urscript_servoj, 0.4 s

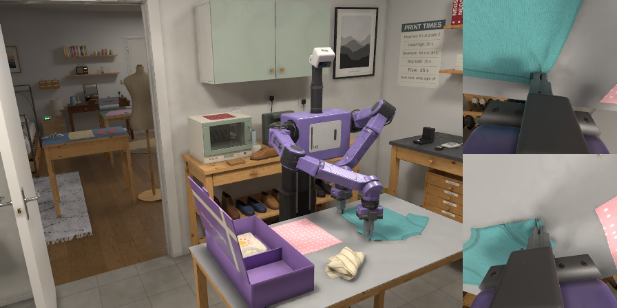R joints 83 24 74 77 -68 -84 104, 553 -100 27, 1 0 -100, -43 -91 0, 4. L joints 115 -11 45 111 -65 -42 116, 312 -41 16, 0 -2 -100, 3 -100 2, 3. Torso joints 811. Base. Camera 1583 -1156 786, -88 38 -27, 41 91 -5
servoj([1.4562, 0.4206, 1.2960, 1.3503, -1.1932, -1.4623, 1.8139]) # right
rq_move(244) # right
servoj([2.0132, -0.1911, 0.7871, 1.9301, -1.1385, -0.7296, 2.0312]) # left
rq_move(248) # left
set_torso([0.811])
set_base([0.000, 0.000, 0.0000])

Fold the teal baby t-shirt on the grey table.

servoj([1.5222, 0.3643, 1.3204, 1.3699, -1.1340, -1.5709, 1.7948]) # right
rq_move(255) # right
servoj([2.0700, -0.1074, 0.7700, 2.0372, -1.2612, -0.6072, 2.0507]) # left
rq_move(255) # left
set_base([0.000, 0.000, -0.0005])
